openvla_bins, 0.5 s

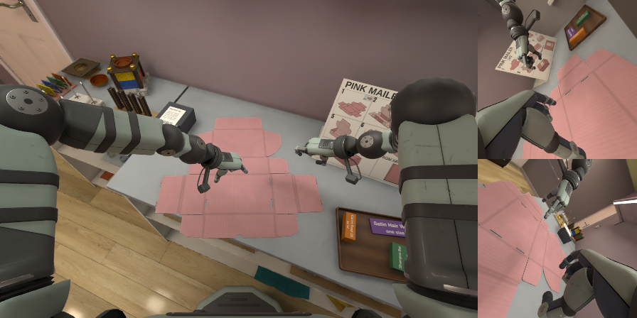R 221 0 716, -9 38 92, -90 -42 9, 31, tips 13 10 91, 13 69 91, 5 37 62, -9 34 55. L -23 52 698, -3 52 85, -94 27 -20, 59, tips 13 9 103, 13 -88 104, 5 -36 62, -8 -34 55. Base. Head 0 54. Camera 711, 0 -58 -82

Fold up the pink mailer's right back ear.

92 134 186 141 100 83 97 128 128 128 128 128 128 128 128 128 128 128 128 112 142 167 131 159 178 188 128 128 128 128 128 128 128 128 128 128 128 128 128 128 128 128 128
